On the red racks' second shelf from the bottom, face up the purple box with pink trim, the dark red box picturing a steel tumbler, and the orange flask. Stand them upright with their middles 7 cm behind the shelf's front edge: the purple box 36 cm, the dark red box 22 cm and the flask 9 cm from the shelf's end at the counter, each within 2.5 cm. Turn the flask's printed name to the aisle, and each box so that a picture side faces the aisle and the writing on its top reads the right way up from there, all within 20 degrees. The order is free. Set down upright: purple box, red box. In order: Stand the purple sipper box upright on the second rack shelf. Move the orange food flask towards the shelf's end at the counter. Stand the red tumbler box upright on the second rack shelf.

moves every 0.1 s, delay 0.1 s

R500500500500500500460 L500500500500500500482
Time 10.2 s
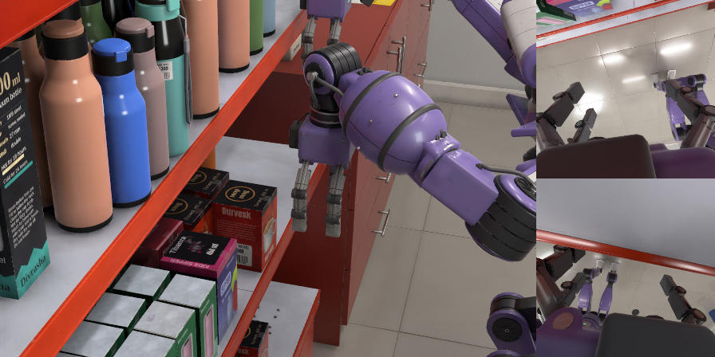C529 R530670689500600500528500596128e599633729 L521681549500600500528500596128e579653497

R496503495501499503460 L496502499501500503500
R490508488502498507460 L490506498502500509500
R484514480503497511500 L485510498503500514500
R480517475503496515460 L482511497505500516500
R478519474503495516466 L480511497505500517500
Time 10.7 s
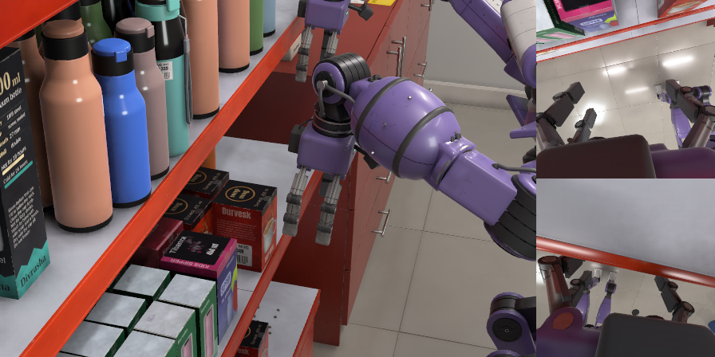C529 R524674682487599504524499597103e598634729 L516685549485599504528500596128e585651495

R477518473503495517500e491511499 L479510497505500518500
R477519473502495517500e490513499 L480511497505500518500
R477519473502495517500 L480511497505501518500
R477518473502495517500 L480511496505501519500
R477518473502495517500 L480511496505500519500
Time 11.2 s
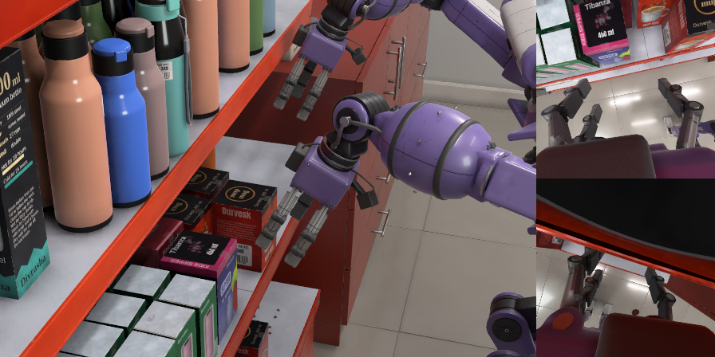C529 R511685667456590507515500599078e593639727 L504691547454588513529500596110e600646491

R477519473501495517500 L481511497505500518500
R475520475501495517500 L481511497505500518500
R472520477501495518500 L480510496506500518500
R469521479500495518500 L480510496506500518500e507502498
R467522483500495516500 L483510498504500515500
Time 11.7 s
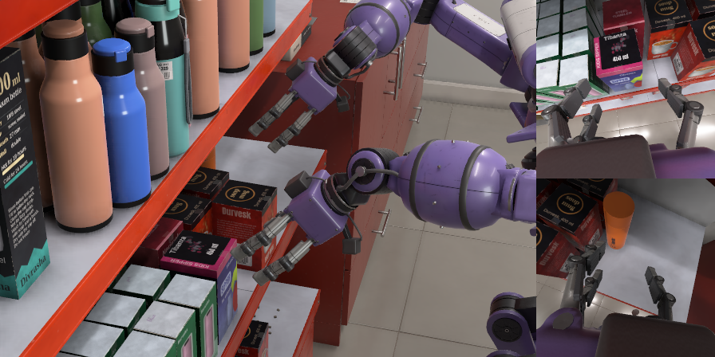C529 R496695654429571505506500600078e585646723 L493697545428566521529500596110e610644490

R465522488500495515500 L487507499503500512500
R469518493500497512500e489520494 L493505499502500508500
R477513497500498509500e493514496 L498502500
R487506500
R495502502500499502500
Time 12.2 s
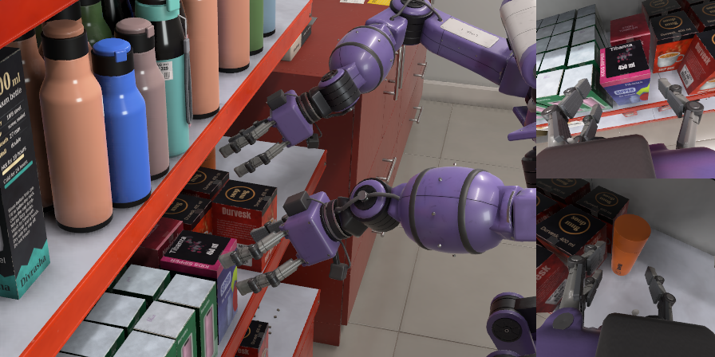C529 R481705649416554500500500600078e578657719 L489700545419553524529501596110e610646489

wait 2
R500500500
hold
R498501500 L498501501
R491505501500501500500 L491505503501500500500
R483510500 L484509505
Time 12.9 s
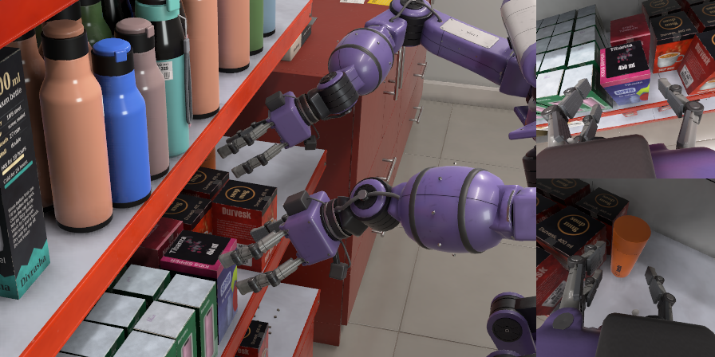C529 R480705649415553499499500600078e577658719 L488700545419553524529501596110e609646489

R478513499 L479513506
R477514499 L478514506
R478514499 L479514506500500500500
R479513499 L480513507
R481512498 L482512506
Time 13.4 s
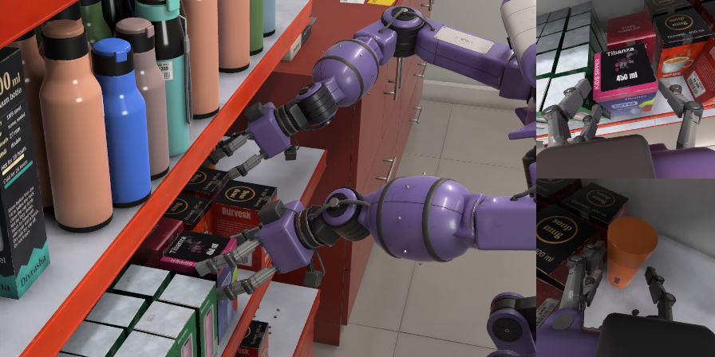C529 R469712649415553500500500600078e572663714 L478707548419553525529500596110e597650491

R483511499 L484511505
R485509500 L486509504
R489507500 L489507503
R495504500 L494504502
hold
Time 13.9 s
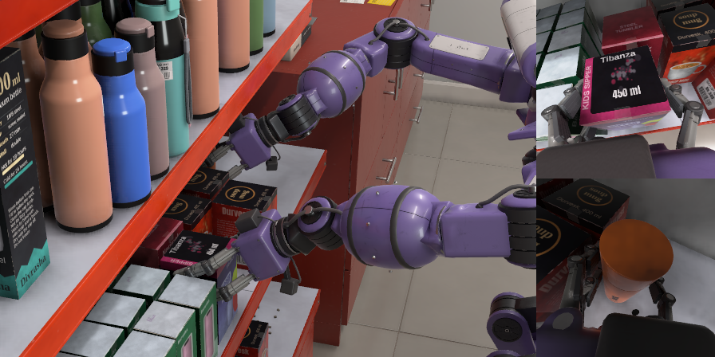C529 R460718649415553500500500600078e569667709 L469712552419553525529499596110e587654493

hold
R500500500500500500482 L500499500500500500485
hold
hold
hold
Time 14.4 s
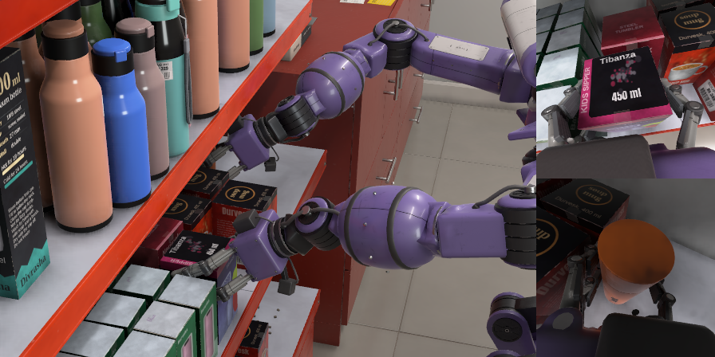C529 R459718649415553500500500600078e569668708 L469712552419553525529500596110e586654493

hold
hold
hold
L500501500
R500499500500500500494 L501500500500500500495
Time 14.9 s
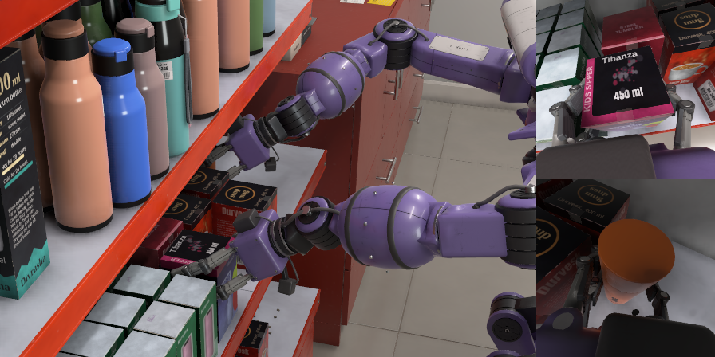C529 R459718649415553500500500600064e569668708 L469712552419553525529500596099e587654493

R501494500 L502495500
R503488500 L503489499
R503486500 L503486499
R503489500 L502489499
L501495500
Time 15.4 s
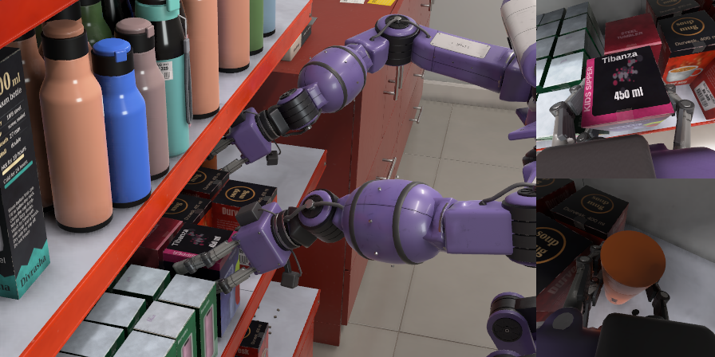C529 R460713649415553500500500600065e569665709 L470708551419553525529500596099e588653493

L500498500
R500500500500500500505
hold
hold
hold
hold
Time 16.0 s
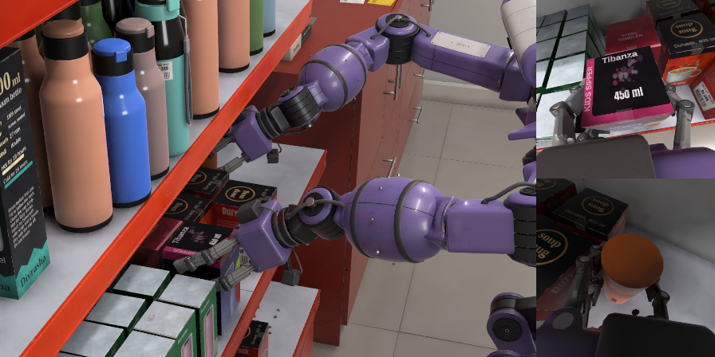C529 R460713649415553500500500600065e569665709 L470708551419553525529500596099e589653493

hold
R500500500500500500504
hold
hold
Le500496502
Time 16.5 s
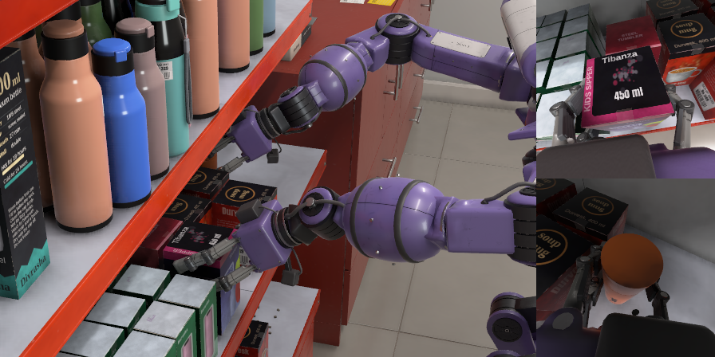C529 R460713649415553500500500600064e569665709 L470708551419553525529500596099e589653493

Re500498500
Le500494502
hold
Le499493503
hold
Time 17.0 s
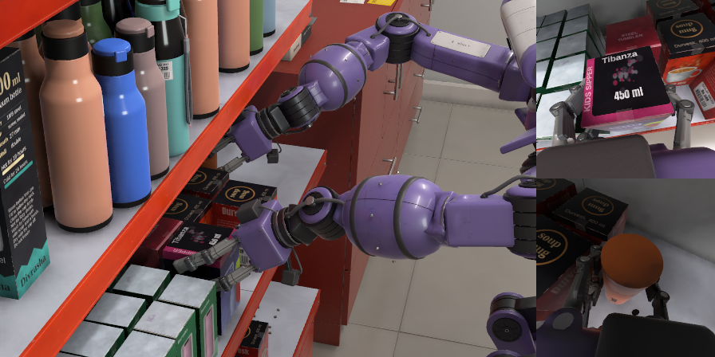C529 R460713649415553500500500600064e569664709 L470708551419553525529500596099e589651493

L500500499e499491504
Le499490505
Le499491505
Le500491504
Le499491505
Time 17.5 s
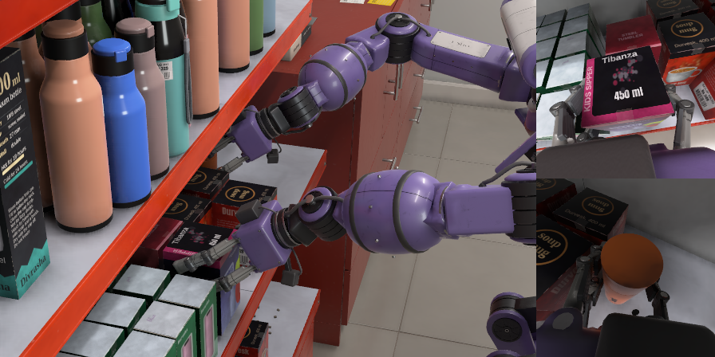C529 R460713649415553500500500600064e569664709 L470708551419553525529500596099e588646496

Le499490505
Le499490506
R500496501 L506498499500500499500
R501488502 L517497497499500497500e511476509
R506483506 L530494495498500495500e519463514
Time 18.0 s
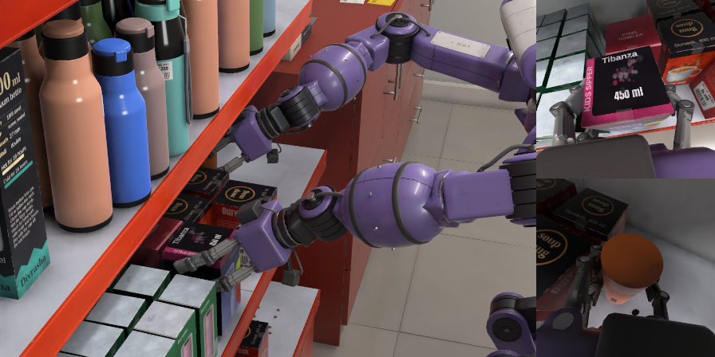C529 R460713649415553500500500600064e569664709 L471708551419554525529500596099e588641499

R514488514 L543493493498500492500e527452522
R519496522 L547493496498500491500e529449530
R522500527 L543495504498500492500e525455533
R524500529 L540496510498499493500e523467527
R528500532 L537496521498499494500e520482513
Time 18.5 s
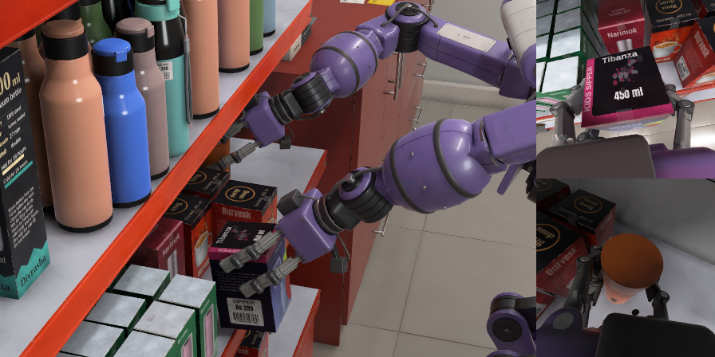C529 R468708658415553500500500600064e577661719 L492704549427564522529500596099e602618510

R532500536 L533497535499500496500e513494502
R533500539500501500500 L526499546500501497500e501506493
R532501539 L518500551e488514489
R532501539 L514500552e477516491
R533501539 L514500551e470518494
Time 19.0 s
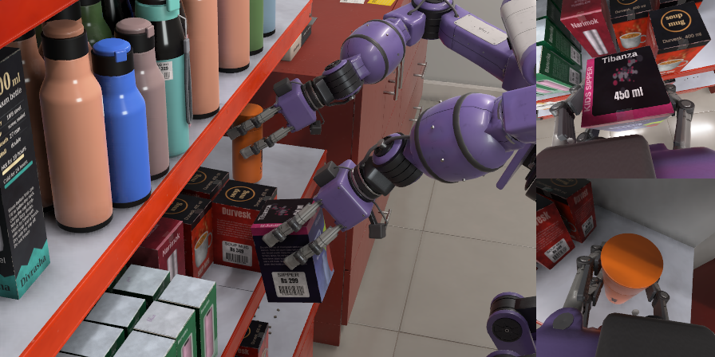C529 R486708677415553500501500600064e595659737 L508703569431570520528500596099e606616510

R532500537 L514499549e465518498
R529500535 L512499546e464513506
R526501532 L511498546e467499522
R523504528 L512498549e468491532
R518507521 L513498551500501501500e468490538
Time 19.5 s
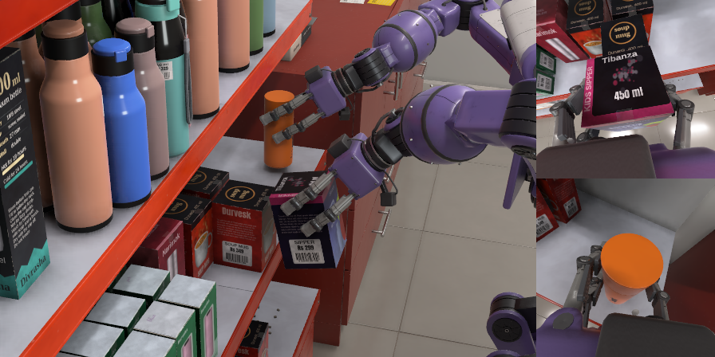C529 R503709697415553501501500600064e619658749 L516703595431570520527500596099e588622514

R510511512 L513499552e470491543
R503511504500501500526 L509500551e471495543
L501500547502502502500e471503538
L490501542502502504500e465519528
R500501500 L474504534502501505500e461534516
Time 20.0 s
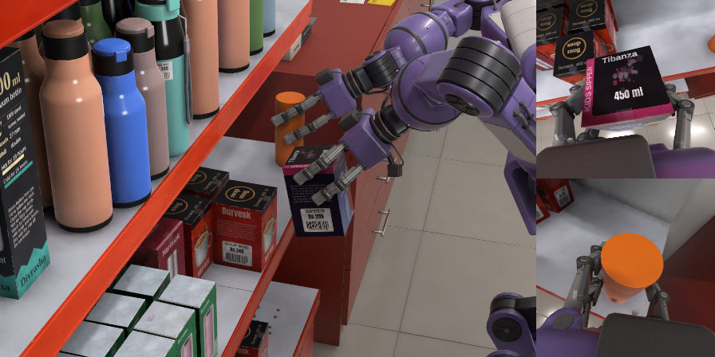C529 R509713703415553501502500600064e626659752 L522704622430569520527500596099e571618538

L462506525503501507500e465540508
L456505517503501508500e472539502
L456505512503501509500e478536500
L459507510502501508500e481536499
L467509507501501507500e483540497
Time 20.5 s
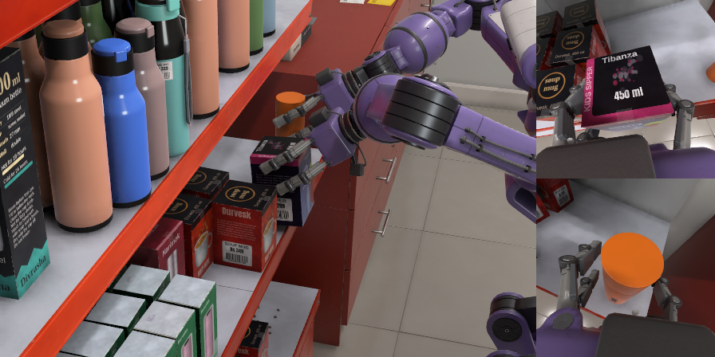C529 R509713703415553501502500600090e626659752 L503707636422559523528499596099e553637545

R500500500 L480511503e488534496
L491511501501501503511e493524497
L497505501e497512498
hold
hold
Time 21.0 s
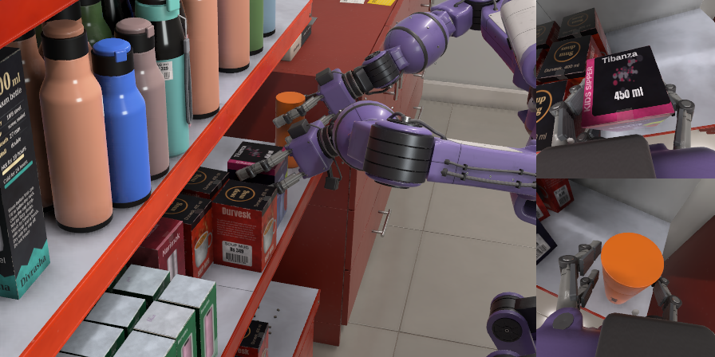C529 R509713703415553501502500600090e626659752 L493712638419553524529500596099e548652544

hold
hold
hold
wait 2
Re500506501
Re501513503
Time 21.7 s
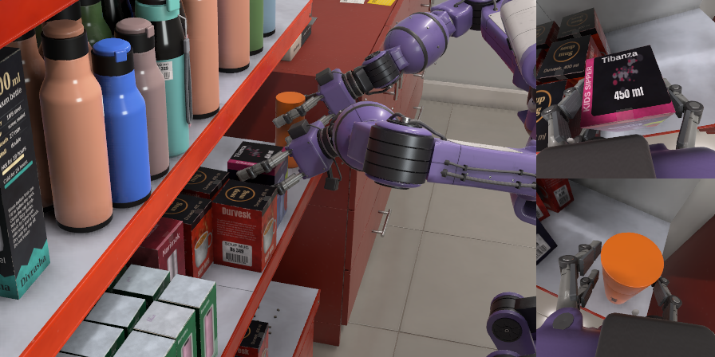C529 R509713703415553501502500600090e626659752 L493713638419553525529500596110e548652544

Re502515504
Re501513503
Re502514502 Le499502500
Re503515503
R500500500500500500500e500515501
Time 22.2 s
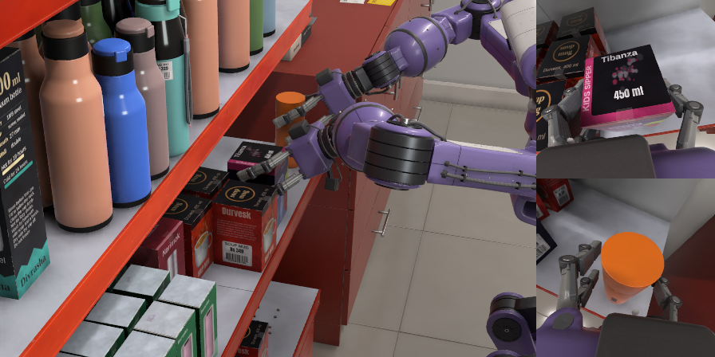C529 R509713703415553501502500600090e627666753 L493713638419553525529500596110e547653543

Re501516502 L500501500
Re500517501
Re501519501 Le502495502
Re501520501
Re502521501
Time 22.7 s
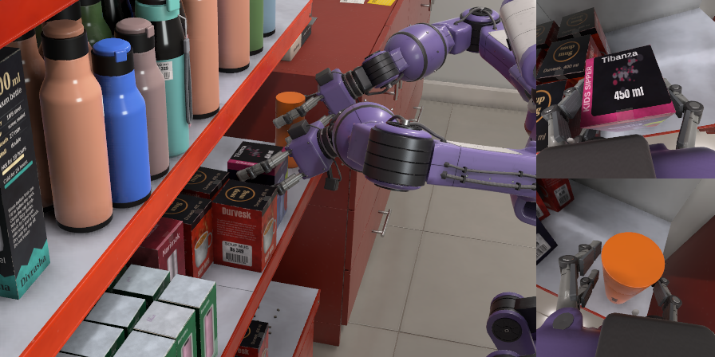C529 R509713703415553501501500600090e627676754 L493713638419553525529500596110e548652544

Re501524500
Re500525499
Re499528498
Re498530496
Re498533494
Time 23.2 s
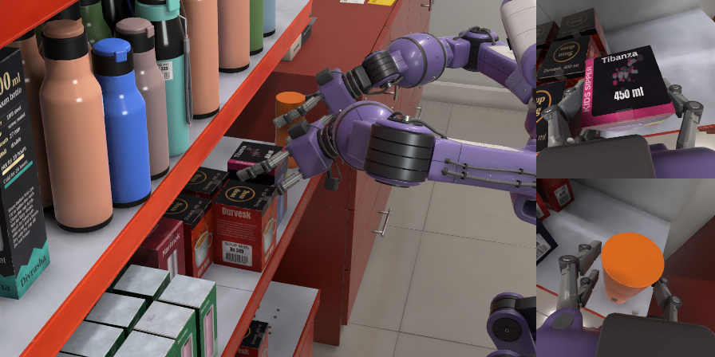C529 R509713703415553501501500600090e627689753 L493713638419553525529500596110e548652544

R502498500e499530494 L502498499
R511493500500503500500e502514498 L510494497
R520486498500506500500 L520487494
R528477495500508501500 L530481492
R533472494501509500500 L535478490e508492487
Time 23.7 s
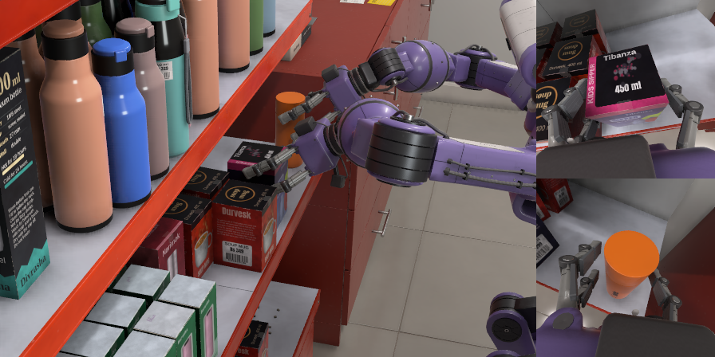C529 R513710702415553504506501600090e628699752 L497709637419553525529500596110e549650542

R534470493500509500500 L535477487
R532469492500509500500 L532479482
R529468491500509499500 L521483472
R526469494500508499500 L508489462
R522478506500506499500 L496496455500501499500
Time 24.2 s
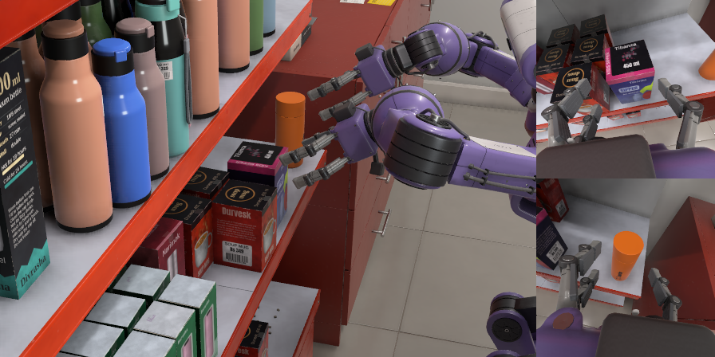C529 R531693698417553519522501597090e626690753 L514698627419553525529500596110e555646530

R519488519 L490499453
R515495525500501500500 L490499460500501500500
R512499525 L492500467
R510500524e534502504 L491500470
R509500522e520522501 L489500464500500500500
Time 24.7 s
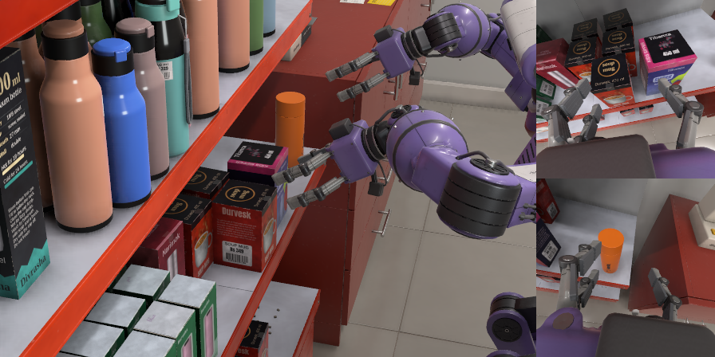C529 R541687707418553523528501596090e642678756 L510697604419553527531499595110e572651505

R508501520 L487501455500501500500
R506500513 L487500450500501500500
L487499449500501500500e542514475
L486500450
R499500501 L485500450500501500500
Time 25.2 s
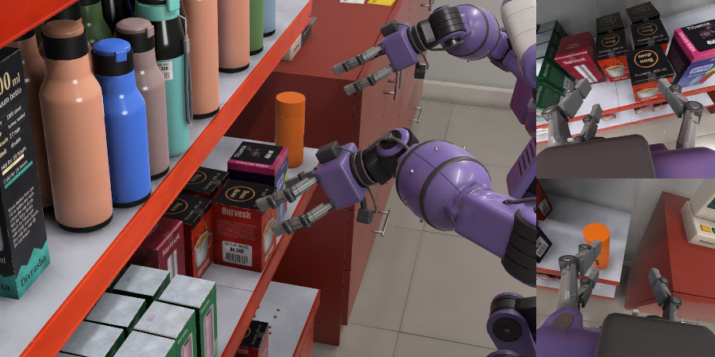C529 R545687715418553523527501596090e649688757 L503696580420553528533499594110e592660489

L482499452
L478499455500501500500
L469500466
L459500479
L455501493499500500500
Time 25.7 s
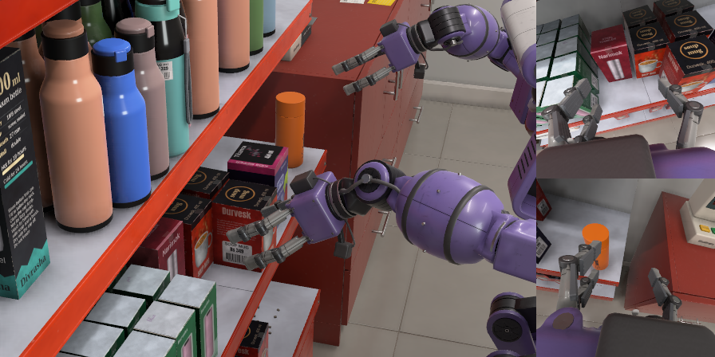C529 R545686715418553523528500596090e649688757 L490696556421553530535499594110e604663483

L456501504
L465499508
L475499507
L486499505
hold
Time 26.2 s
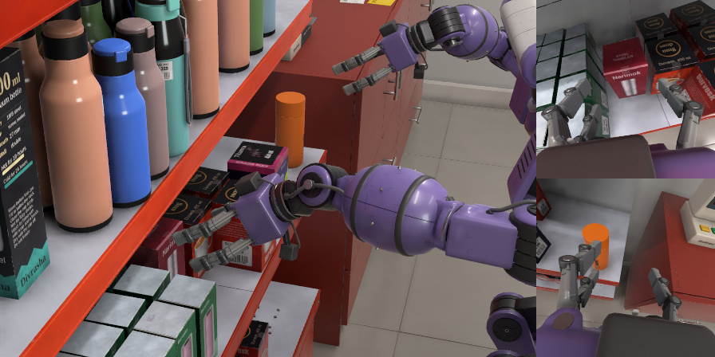C529 R545687715418553523528500596090e649688757 L469696556421554530535499594110e588659491

L500500501
hold
hold
hold
hold
Le499505499
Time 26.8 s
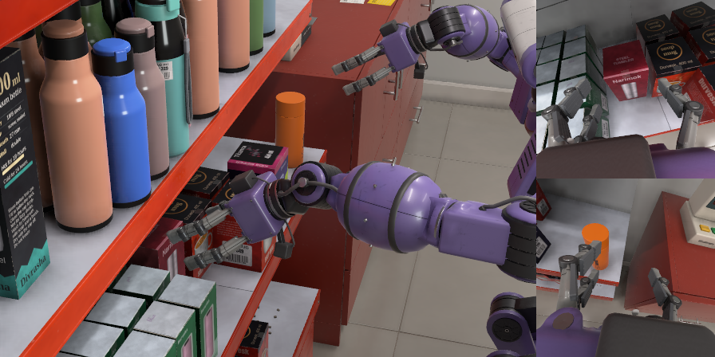C529 R545687715418553523528500596090e649688757 L468696557421553530535500594110e587658492

hold
Le500507498
hold
Le499509498
hold
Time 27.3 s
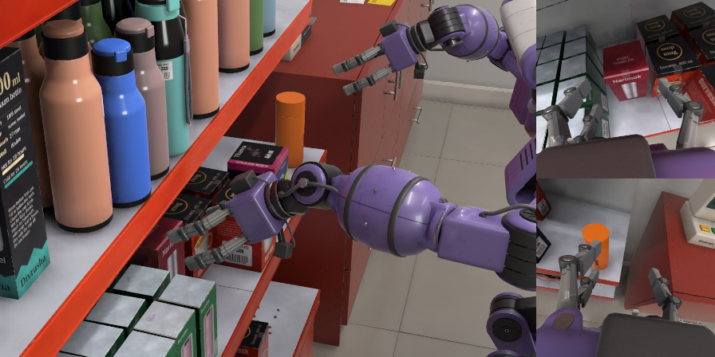C529 R545687715418553523528500596090e649688757 L468696556421553530535500594110e587661491

Le499510498
Le498513498
Le498514498
Le499513498
Le497516499
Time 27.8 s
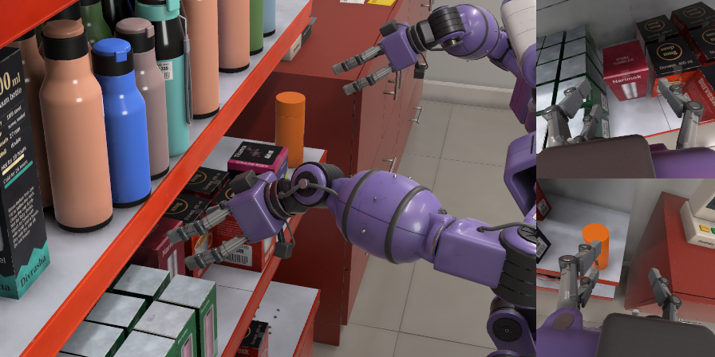C529 R545686715418553523528500596090e649688757 L468696557421553530535500594110e586667490

Le498520498
Le496522499
Le496526501
Le495530502
Le493531504
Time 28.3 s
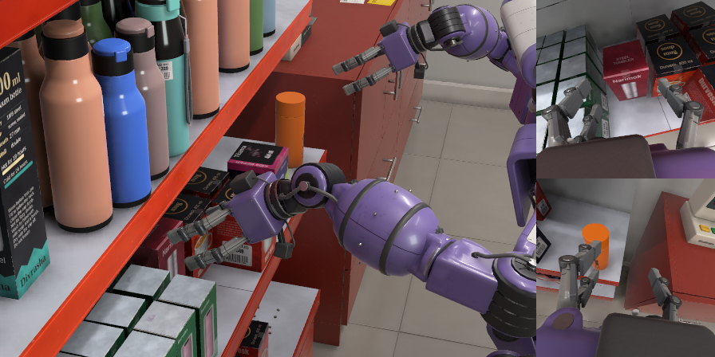C529 R545686715418553523528500596090e649688757 L468696557421553530535500594110e584679490

Le492534506
Le491538509
R500499500 Le490537512
Le490536514
Le490532515
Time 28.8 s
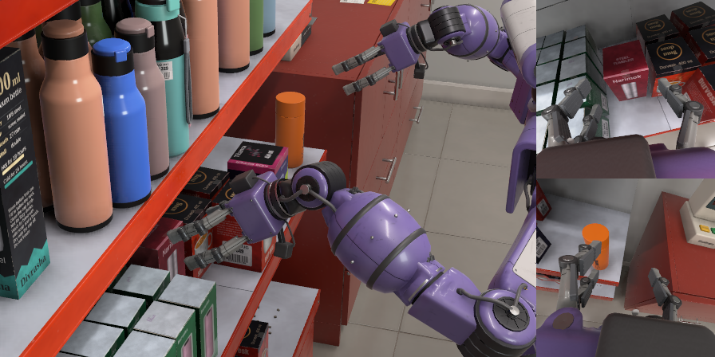C529 R545686715418553523528500596090e649688757 L468696556421553530535500594110e580698494

hold
hold
hold
hold
L498501501
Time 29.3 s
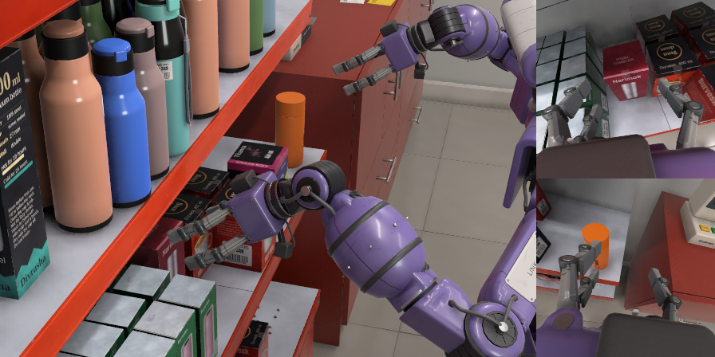C529 R545687715418553523528500596090e649688757 L468696556421553530535500594110e577706498

L493505503
L486510505500500501500
L480513506
L478514507
L478514508
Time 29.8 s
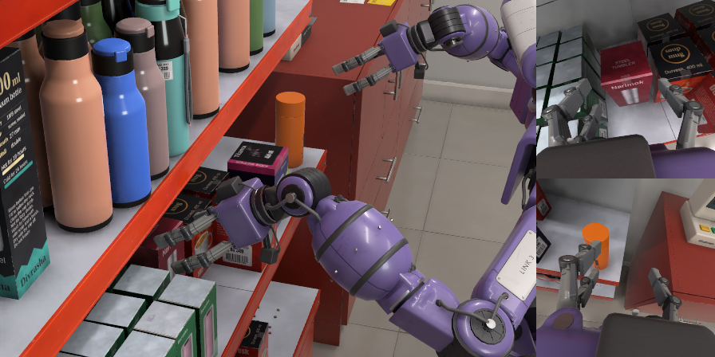C529 R545687715418553523528500596090e649688757 L461701559421553530535500594110e574707500

L479514508
L479514507
L480513506
L481513505
L483511505
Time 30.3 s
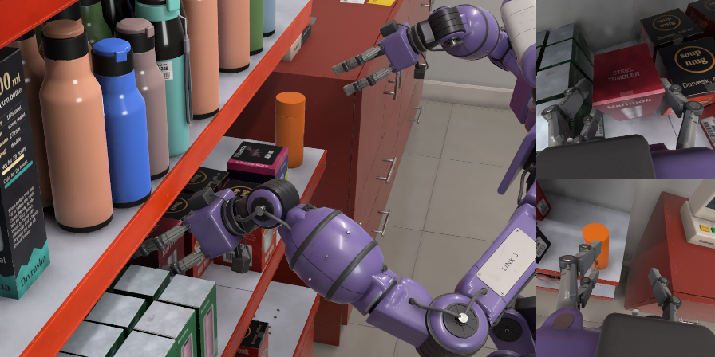C529 R545687715418553523528500596090e649688757 L449709563421553530535500594110e567710507

L486510504
L489507503
L494504502
hold
hold
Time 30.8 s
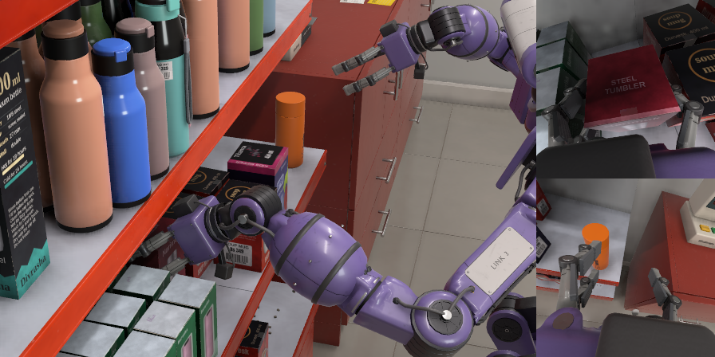C529 R545687715418553523528500596090e649688756 L443713565421553530535500594110e563712512

L500499500500499500485
L500500500
hold
hold
hold
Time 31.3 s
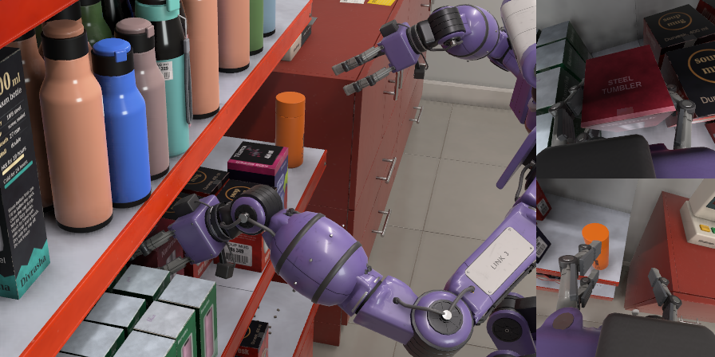C529 R545687715418553523528500596090e649688757 L444713565420553529534500594100e563712512

hold
L500499500500500500495
L501495499
L502489499
L503486499
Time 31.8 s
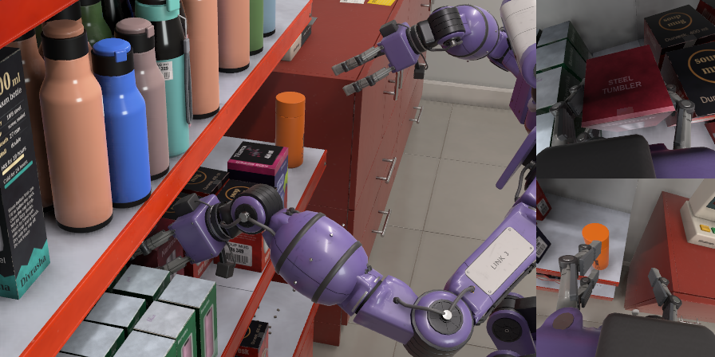C529 R545687715418553523528500596090e649688756 L444712565420553529534500594099e563711512

L503489499
L501494500
L500497500
hold
hold
hold
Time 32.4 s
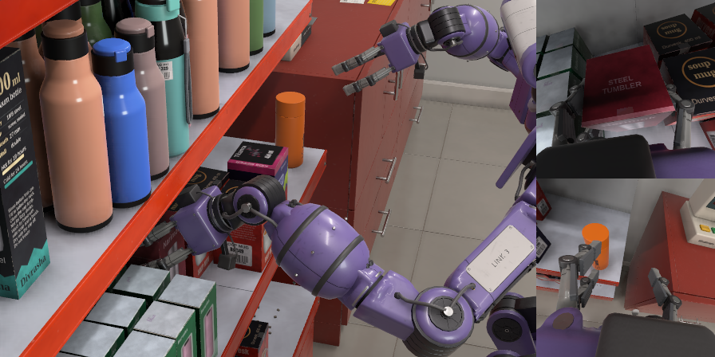C529 R545687715418553523528500596090e649688757 L445708565420553529534500594099e562709511

Le498509506
Le496516511
Le496517513
L507497499499500499500e501511506
L518495496499500498500
